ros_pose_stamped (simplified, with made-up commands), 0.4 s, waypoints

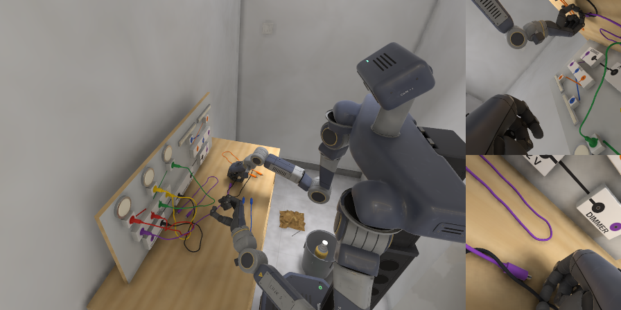R 470 -324 -1, -3 -13 -99, 98 -22 0, 0, tips 17 38 107, 19 53 108, 6 43 73, -10 41 65, -21 40 59. L 475 52 231, 94 -30 19, 31 95 0, 11, tips 18 -28 107, 17 -65 108, 6 -43 74, -10 -40 66, -21 -39 59. Base. Camera 302 626 878, 16 -79 -59, -98 -21 2
right_pose: {position: {x: 0.4700, y: -0.3236, z: -0.0010}, orientation: {x: 0.780, y: 0.622, z: -0.052, w: 0.042}}
right_gripper: {position: 0.0000}
right_thumb: {thumb_x: 0.0173, thumb_y: 0.0379, thumb_z: 0.1068}
right_index: {index_x: 0.0194, index_y: 0.0528, index_z: 0.1078}
right_middle: {middle_x: 0.0064, middle_y: 0.0431, middle_z: 0.0735}
right_ring: {ring_x: -0.0097, ring_y: 0.0406, ring_z: 0.0652}
right_little: {little_x: -0.0215, little_y: 0.0395, little_z: 0.0591}
left_pose: {position: {x: 0.4749, y: 0.0521, z: 0.2311}, orientation: {x: 0.099, y: 0.630, z: -0.119, w: 0.761}}
left_gripper: {position: 0.0112}
left_thumb: {thumb_x: 0.0176, thumb_y: -0.0281, thumb_z: 0.1066}
left_index: {index_x: 0.0175, index_y: -0.0652, index_z: 0.1076}
left_middle: {middle_x: 0.0063, middle_y: -0.0435, middle_z: 0.0741}
left_ring: {ring_x: -0.0100, ring_y: -0.0402, ring_z: 0.0659}
left_little: {little_x: -0.0214, little_y: -0.0392, little_z: 0.0595}
base: {forward: 0.0000, left: 0.0000, turn_left: 0.000}

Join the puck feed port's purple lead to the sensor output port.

right_pose: {position: {x: 0.5081, y: -0.3280, z: 0.0119}, orientation: {x: 0.738, y: 0.672, z: -0.049, w: 0.046}}
right_thumb: {thumb_x: 0.0183, thumb_y: 0.0426, thumb_z: 0.1051}
right_index: {index_x: 0.0201, index_y: 0.0490, index_z: 0.1062}
right_middle: {middle_x: 0.0065, middle_y: 0.0432, middle_z: 0.0681}
right_ring: {ring_x: -0.0097, ring_y: 0.0406, ring_z: 0.0600}
right_little: {little_x: -0.0210, little_y: 0.0395, little_z: 0.0549}
left_pose: {position: {x: 0.4751, y: 0.0519, z: 0.2312}, orientation: {x: 0.099, y: 0.630, z: -0.119, w: 0.761}}
left_gripper: {position: 0.0114}
left_thumb: {thumb_x: 0.0176, thumb_y: -0.0279, thumb_z: 0.1067}
left_index: {index_x: 0.0173, index_y: -0.0653, index_z: 0.1077}
left_middle: {middle_x: 0.0063, middle_y: -0.0435, middle_z: 0.0743}
left_ring: {ring_x: -0.0101, ring_y: -0.0409, ring_z: 0.0659}
left_little: {little_x: -0.0211, little_y: -0.0392, little_z: 0.0596}
